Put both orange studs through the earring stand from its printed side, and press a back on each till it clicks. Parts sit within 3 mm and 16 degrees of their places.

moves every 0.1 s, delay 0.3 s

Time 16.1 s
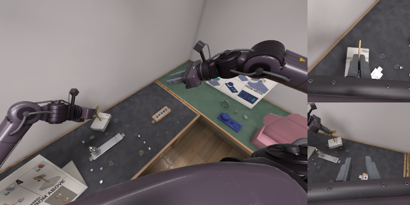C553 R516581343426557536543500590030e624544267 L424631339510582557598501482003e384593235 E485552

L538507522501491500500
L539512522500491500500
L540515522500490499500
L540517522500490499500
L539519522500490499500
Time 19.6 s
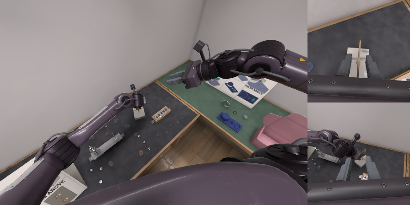C553 R516581343426557536543500590030e623544267 L470656369486582556597500524031e421598272 E485552

R488521483500495510500 L500488486
R484530477501494514500 L499482479500499499500
R483535475502495515500 L495483471501498496500
R483538474504496514500 L492488463502499494494
R483541474506498512500 L488492456502498492500
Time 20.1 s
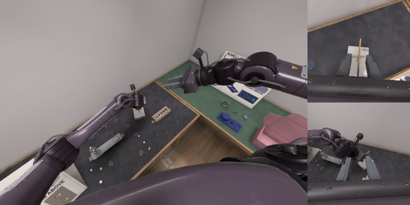C553 R511591337417546530537505593030e624540264 L471651363486582556597499524031e419601268 E485552

R483541476507500511500 L487494453502497490500
R484542477508501510500 L486496451502498490500
R485542477509501509500 L486496451502498490500
R485542476509501509500 L486496451503497490500
R485543476509501509500 L486496451503497490500e463485454
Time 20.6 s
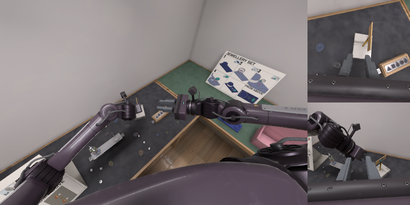C553 R502614324408522531533503594030e623557270 L465646340497581559595483527025e405608248 E485552

R485542477509501509500 L486498451502498491500e464477455
R485542478509501509500 L486500452501499493500
R485540478508502508500 L485505453500499497500
R487537479507502508500 L483511454499499501500
R491529483506501506500 L482516455498499504500
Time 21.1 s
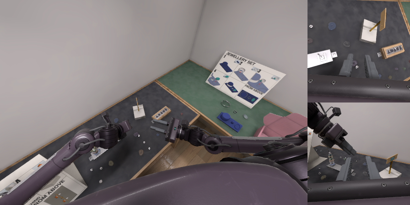C553 R495635313406502535535493594030e614587267 L458645317508578563589467530025e384597223 E485552

R494519489504500504500 L482519455497500506500
R497509495 L482520456496500507500
L482520456496499508500
R501500499 L481520456497499508500
R501500499 L480520455497499509500
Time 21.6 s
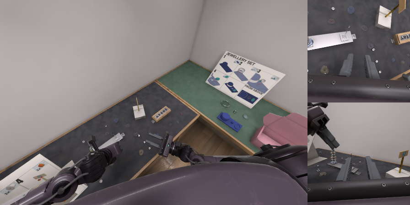C553 R490652305408487536538487592030e604602262 L447654289502581559591474533025e375581211 E485552

L480519456497500509500
L481519456496500508500
L482519458496499507500
L484517462497499507500
L488513471498500506500
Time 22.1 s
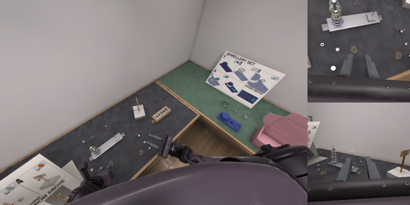C553 R490652305408487536537487592030e604602263 L436665265489584553594491534025e376580204 E485552

L493509481499500504500
L496504490
hold
hold
hold
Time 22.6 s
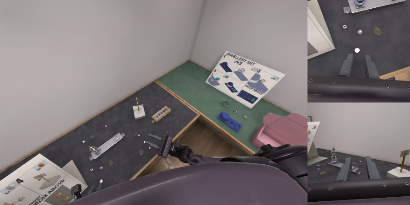C553 R490652305408487536537487592030e604602263 L430671251482585550594500535025e377581200 E485552

hold
L501500499
R500499499
L500500499
hold
L500500499
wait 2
L500502501
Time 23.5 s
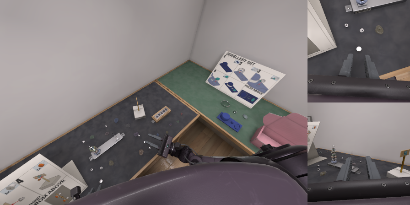C553 R489652305408487536537487592030e604602263 L430671251482585550594500535025e377581200 E485552

R500500499 L498505505
L496509510
L495513514
L495515516499499500500
L496515513
L497513509500500500500
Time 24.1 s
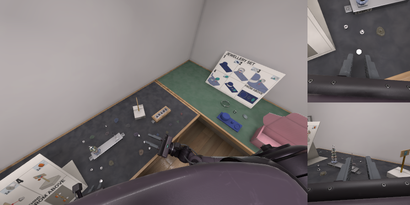C553 R489652305408487536537487592030e604602263 L428676256481585550594500535025e377581202 E485552

L498511505
L500509501
L501508499
L501506499
L501503500
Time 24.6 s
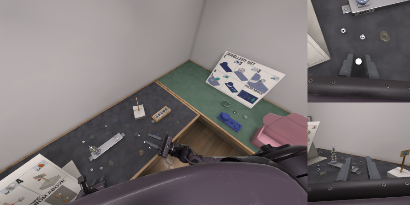C553 R489652305408487536538487592030e604602262 L427683260481585549594501535025e378584204 E485552

L500501499
hold
hold
L501500499500500500475
hold
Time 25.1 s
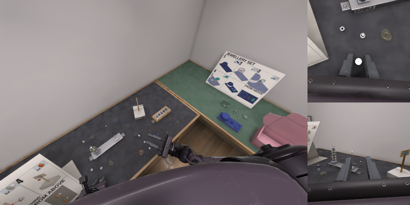C553 R489652305408487536537487592030e604602263 L427685260481585549594501535025e378585204 E485552

hold
hold
hold
hold
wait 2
R497499500 L500494499
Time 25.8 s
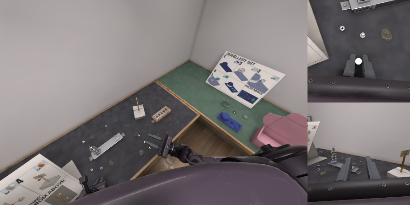C553 R489652305408487536538487592030e604602263 L427685260481585549594500535014e378585204 E485552

R493498502 L501488500
R490497504501501500500 L504482502500502498500
R489498504 L508477507501503496500
R490498504 L516476516501505492500
R492498503 L523478524501508489500
L528479528501510486500
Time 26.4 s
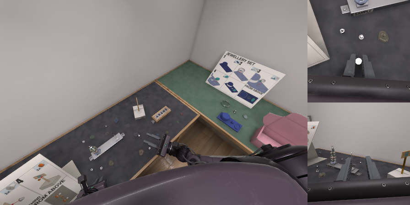C553 R486651307408487537538486591030e601604263 L428679261484585549594499534014e376580204 E485552

L531480530501510484500
R501500499 L532480531500511484500
L532480530500511484500
L531479530500511484500
L531479530500511484500
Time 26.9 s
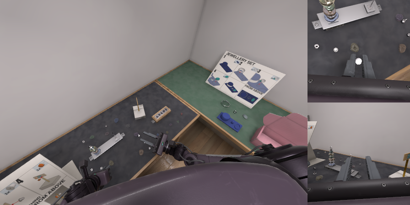C553 R483651308408487537538486591030e600605264 L444666278516585551595473516014e372571207 E485552

L531479530500511484500
L531479530501511484500
L531478531501511484500e504514526
L530478530501510484500
L529479528501510485500
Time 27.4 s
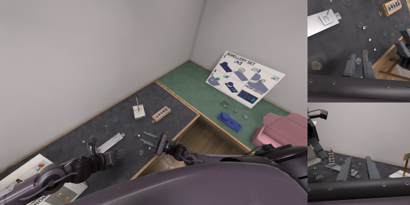C553 R483651308408487537538486591030e600605264 L459656293547576545585448499014e373576216 E485552

L527480525501510487500
L520484519501507490500
L513490512500504493500
L506495505500502497500
hold
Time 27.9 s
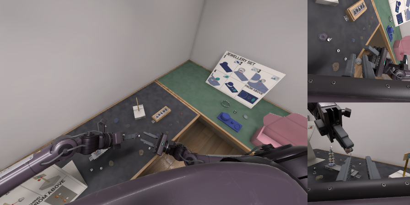C553 R483651307408487537538486591030e600605263 L476644309575557534565426483014e377584229 E485552

R500499499
hold
hold
hold
hold
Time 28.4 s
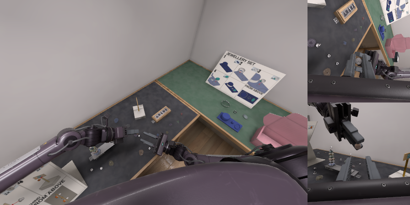C553 R483651308408487537538486591030e600605264 L477643310577555532562424482014e378585231 E485552

R500500500
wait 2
L500500499
hold
R500498499
R498496499 L500499499
R496495500
R493493500500499500500
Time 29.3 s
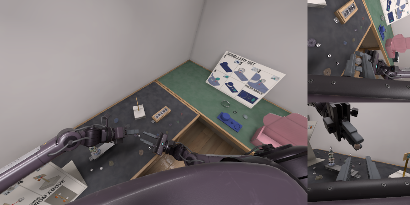C553 R483650308408487537538486591030e600605264 L477643310577555532562424482014e378585231 E485552

R492491500
R492491501501500500500
R493493501
R495494500
R497495500
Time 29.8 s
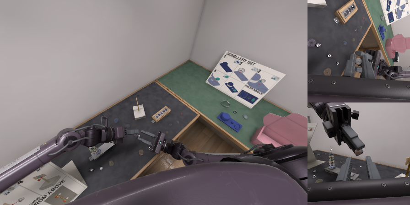C553 R479647309408487536538486591030e600605265 L477643310577555532562424482014e378585231 E485552

R498497500
hold
R500499499
R500499499500500500470
hold
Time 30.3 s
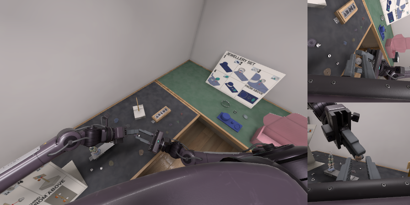C553 R477645309408487536538486592030e599605266 L477643310577555532562424482014e378585231 E485552

hold
hold
hold
hold
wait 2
L500500499500500500511
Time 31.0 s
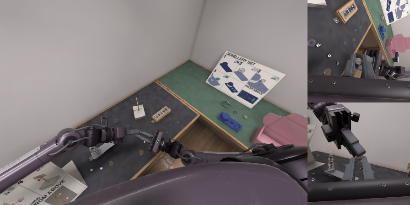C553 R477645309408487536538486592013e599605266 L477643310577555532562424482014e378585231 E485552

hold
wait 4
L499497499
L496495500
R501499501 L490492501
R503500506501499500500 L484489502501501500500
